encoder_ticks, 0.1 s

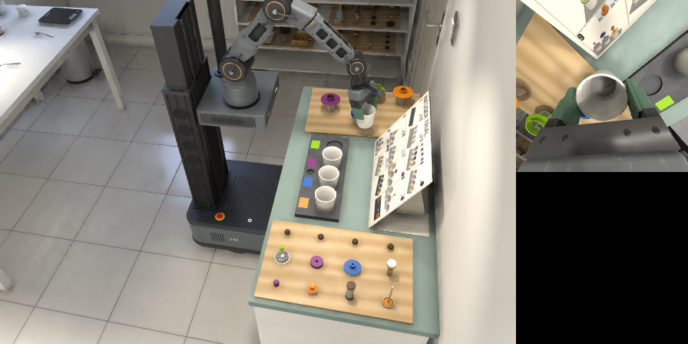R joints 6 29 104 -16 32 40, 563 -76 143, 27 -17 -95, -55 -84 0, 71. Torso joints 480. Base. Camera 541 -1440 1268, -20 65 -73, 97 22 -8
2111,2375,3228,1869,2411,2501,71,480,0,0,2048

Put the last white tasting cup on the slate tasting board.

2159,2324,3325,1832,2375,2552,67,480,0,0,2048
